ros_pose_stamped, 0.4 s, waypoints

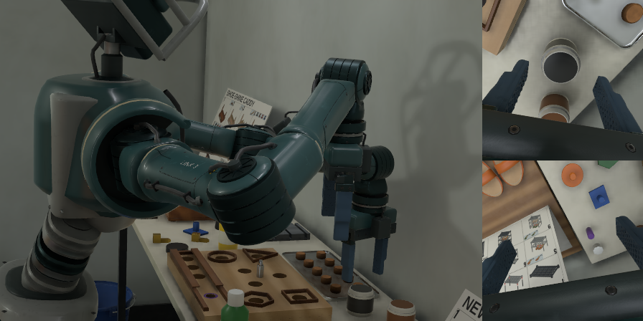R 319 -335 258, 1 1 -100, 25 97 1, 110. L 493 -103 82, 0 0 -100, 94 34 0, 72. Base. Camera -148 -1344 574, 29 93 -21, 96 -29 5
right_pose: {position: {x: 0.3191, y: -0.3348, z: 0.2584}, orientation: {x: 0.128, y: 0.992, z: 0.004, w: 0.003}}
right_gripper: {position: 0.1100}
left_pose: {position: {x: 0.4932, y: -0.1031, z: 0.0824}, orientation: {x: -0.574, y: -0.819, z: 0.001, w: 0.001}}
left_gripper: {position: 0.0718}
base: {forward: 0.0000, left: 0.0000, turn_left: 0.000}

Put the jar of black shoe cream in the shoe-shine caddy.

left_pose: {position: {x: 0.4926, y: -0.1054, z: 0.0462}, orientation: {x: -0.574, y: -0.819, z: 0.000, w: 0.004}}
